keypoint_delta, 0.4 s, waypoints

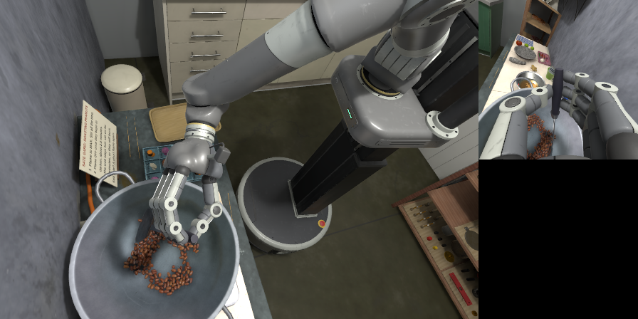R -14 503 122, -7 29 -95, -89 -45 -7, 10, tips 0 -19 176, 30 15 177, 0 14 177, -30 13 177. Base. Camera 950, 16 86 49, 98 -18 0

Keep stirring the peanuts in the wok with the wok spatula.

R511517496491502502508513503t500528486i500486494m500483493r500486494
